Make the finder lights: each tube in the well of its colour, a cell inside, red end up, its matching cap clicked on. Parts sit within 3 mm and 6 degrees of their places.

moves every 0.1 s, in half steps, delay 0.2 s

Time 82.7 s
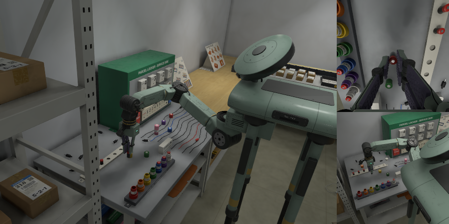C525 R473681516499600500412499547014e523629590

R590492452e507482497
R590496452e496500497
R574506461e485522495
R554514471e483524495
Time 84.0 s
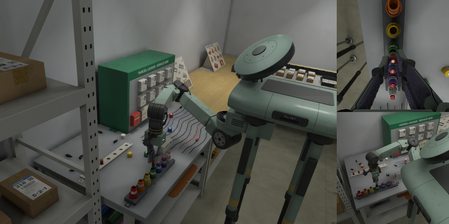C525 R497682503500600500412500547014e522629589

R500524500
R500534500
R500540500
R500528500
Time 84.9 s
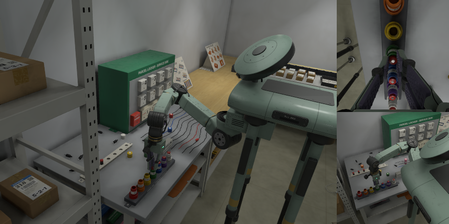C525 R497691503500600500412500547014e521633590

hold
hold
hold
hold
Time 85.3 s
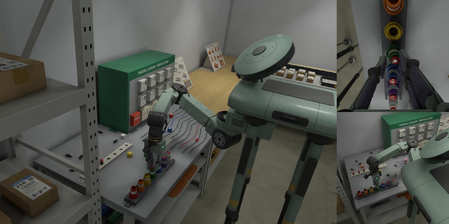C525 R497691503500600500412500548026e521633590

R500496500
R500482500
R481472505
R452470516
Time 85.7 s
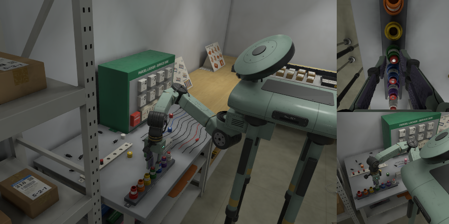C525 R497690503500600500412500548026e521632590

R425478523500500500505
R409490528
R401500530
R399504530
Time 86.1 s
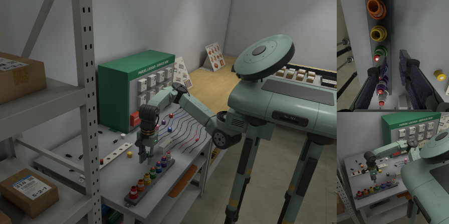C525 R483685507500600500412501548031e521632589

R399508530
R401510528
R399512530
R401514530
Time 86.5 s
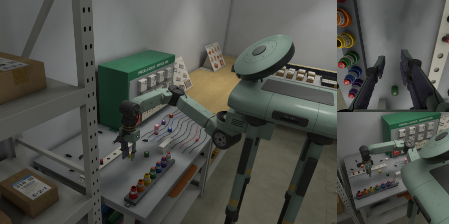C525 R462686514501600500412501548031e516635585

R401518530
R403520529
R414526525
R434530518
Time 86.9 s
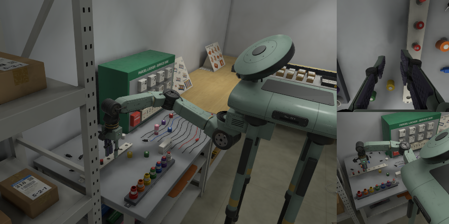C525 R441690520501600500412501548031e509639578

R459524511
R481512505
hold
hold
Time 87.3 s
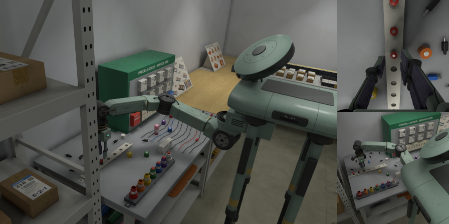C525 R431694524501600500412501548031e506642573

hold
R500512498
R503526496
R502530498
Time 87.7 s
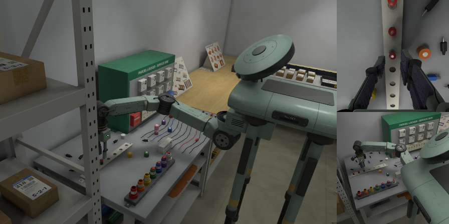C525 R431695523500600500412500548031e506643573

R500522500500500500480
R500512500
hold
hold
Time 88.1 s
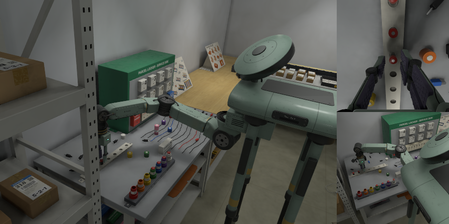C525 R431700523500600500412500548023e506645574

R500500500
hold
hold
hold
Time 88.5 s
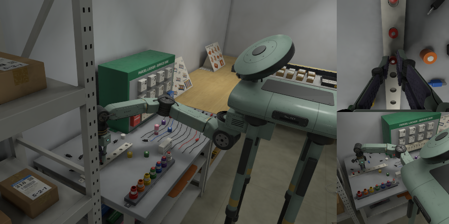C525 R431700523500600500412500548014e506645574

hold
R500476500
R504454499
R525442486
R550450473
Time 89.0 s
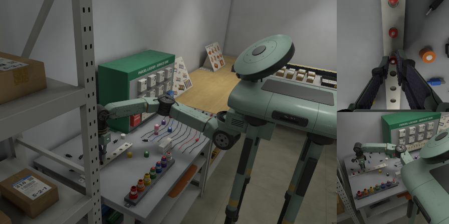C525 R432695523500600500412500547014e506643574

R572458462
R583466458
R588472455e517486519
R590476452
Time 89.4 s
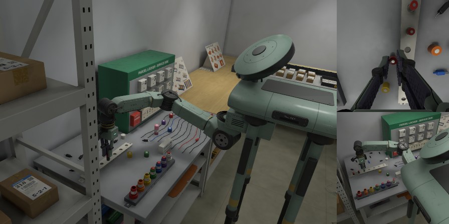C525 R445686516499600500412499547014e510636578

R588480451
R590480452
R590484454
R593488450
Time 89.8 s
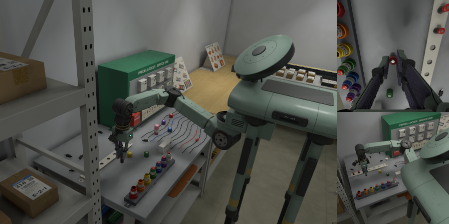C525 R464681506499600500412499548014e513633581

R593492450
R590496452
R572506462
R552512471498498498500
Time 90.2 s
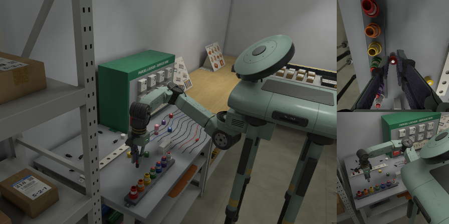C525 R484680495499600500412499548014e515628580

R530512483
hold
hold
hold
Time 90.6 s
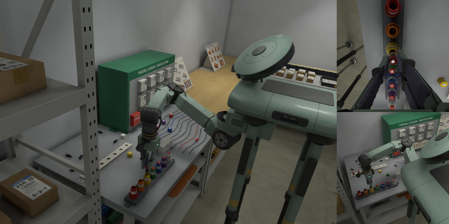C525 R491681491500600500412500547014e514628579

hold
R500506500
R500514498
R500522498
R500526500
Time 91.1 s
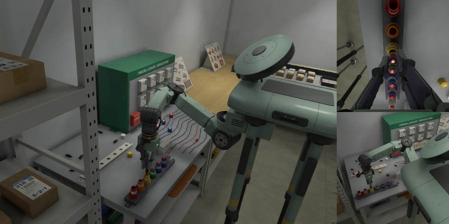C525 R491682492500600500412500547014e514629579

R500534500
R500540500
R500528500
hold
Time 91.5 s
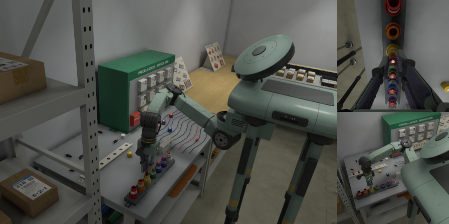C525 R491689491500600500412500547014e513632579

hold
R500500500500500500512
hold
hold
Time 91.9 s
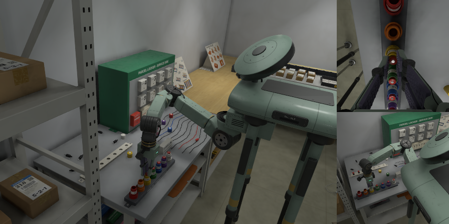C525 R491691491500600500412500547014e513632579

hold
hold
hold
R500498500
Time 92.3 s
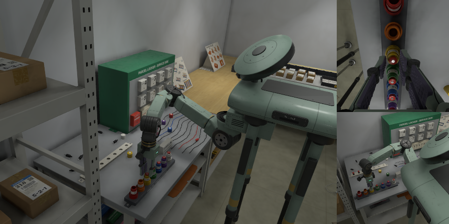C525 R491691491500600500412500547026e513632579

R500486500
R494474501
R468470510
R438476519500500500505
R414484527
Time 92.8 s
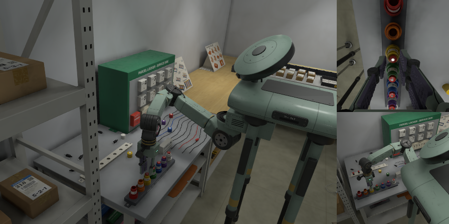C525 R490688492500600500412500547026e513631579

R405496529
R401504530
R401506528
R399508530
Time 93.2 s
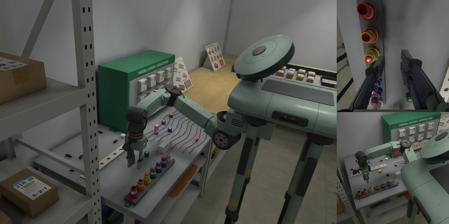C525 R472685497501600499412501547031e511633578

R401510530502500502500
R401514530
R403516529
R401520530
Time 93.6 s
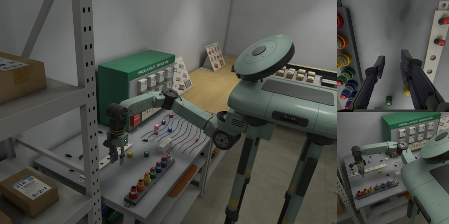C525 R450687504501600500412501547031e507636572

R405522527
R423528522
R446528515
R472518507
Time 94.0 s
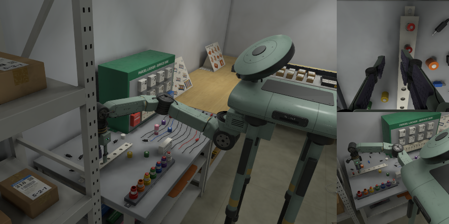C525 R430691510501600500412501547032e501641563

R489508502
hold
hold
R500512498
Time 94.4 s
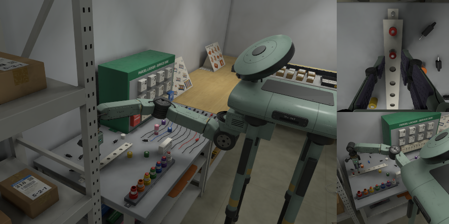C525 R425694512500600500412500547031e500642561

R500526498
R500530498
R500522500500500500480
R500512500
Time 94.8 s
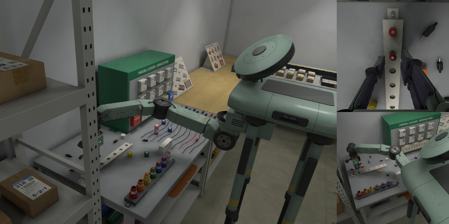C525 R425698512500600500412500547031e500644561

R500506500
hold
hold
hold
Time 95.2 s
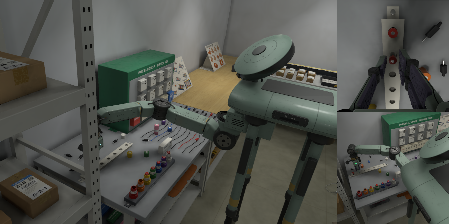C525 R425700512500600500412500547016e500645561

hold
R500500500500500500496
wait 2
R500476500
R504454499
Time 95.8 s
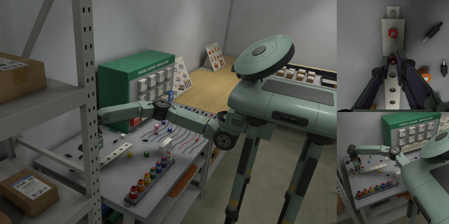C525 R425700512500600500412500547014e500645561

R527442487
R552448473
R572456462
R581466456
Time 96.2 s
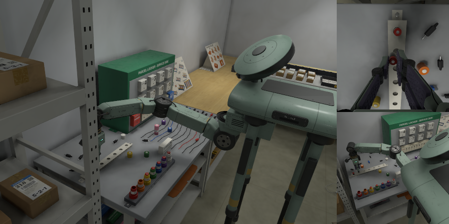C525 R430690509500600500412499547014e502639563

R588474453
R590476454
R592478452e511488516
R590482454
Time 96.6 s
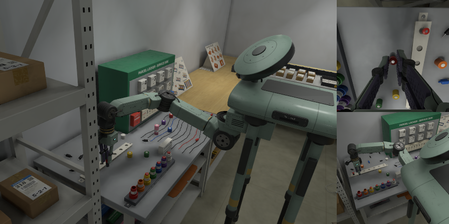C525 R449683499499600501412499547014e506634568

R593486450498500498500
R593488450
R590490452
R588496453
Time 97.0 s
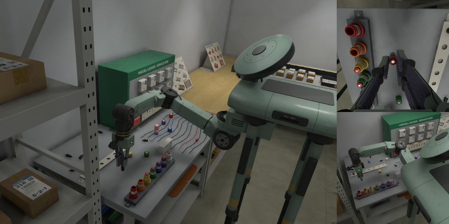C525 R468680489499600500412499547014e508631570

R572506462
R556514470
R530512483
R509504494
